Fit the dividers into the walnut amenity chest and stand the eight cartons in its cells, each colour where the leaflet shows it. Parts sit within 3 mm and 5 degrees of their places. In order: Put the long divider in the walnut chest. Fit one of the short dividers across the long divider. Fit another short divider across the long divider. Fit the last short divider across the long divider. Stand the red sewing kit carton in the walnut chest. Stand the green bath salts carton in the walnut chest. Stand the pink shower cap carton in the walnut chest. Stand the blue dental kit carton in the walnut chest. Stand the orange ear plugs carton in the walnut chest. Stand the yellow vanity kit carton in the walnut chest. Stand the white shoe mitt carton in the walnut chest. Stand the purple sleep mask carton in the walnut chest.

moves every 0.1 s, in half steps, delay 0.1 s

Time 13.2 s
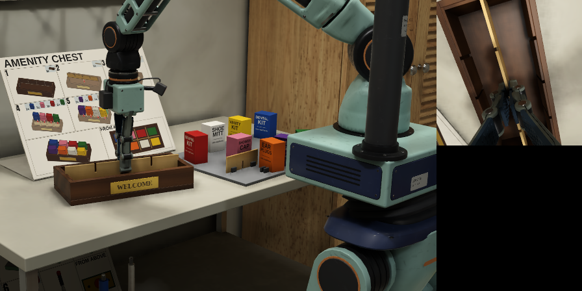C515 R450617640500600500546500411003e500492592

R500510500
R500510500
R500510500
R500510500
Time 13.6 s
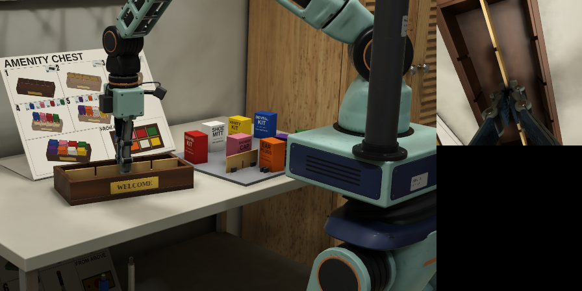C515 R450619640500600500546500411003e499493592

hold
R500502500
R500502500500500500500
hold
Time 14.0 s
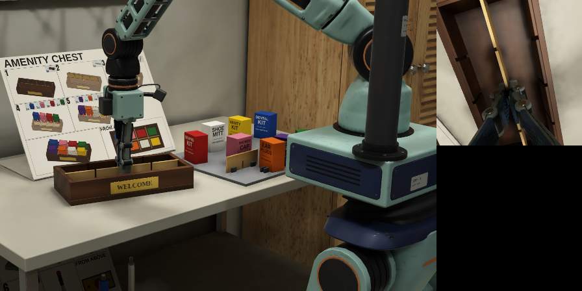C515 R450620640501600500546500411003e498494592

R500500500500500500510
R500500500500500500508
hold
hold
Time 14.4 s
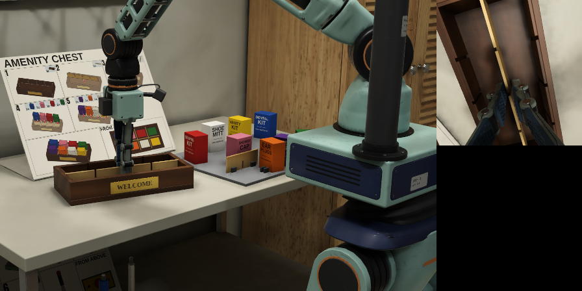C515 R450620640501600500546500411014e498494592

hold
hold
R500476500
R506452502
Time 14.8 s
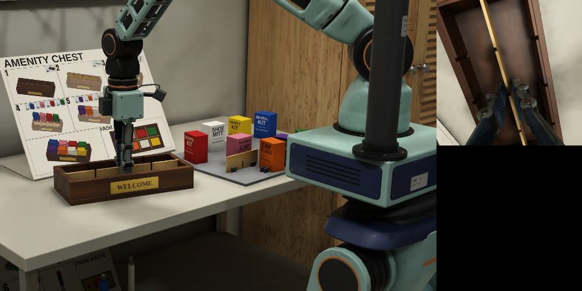C515 R450620639501600500546500411014e498494592

R527440513500496500500
R552444525500492500506
R575464539500490500500
R592484545498488499500
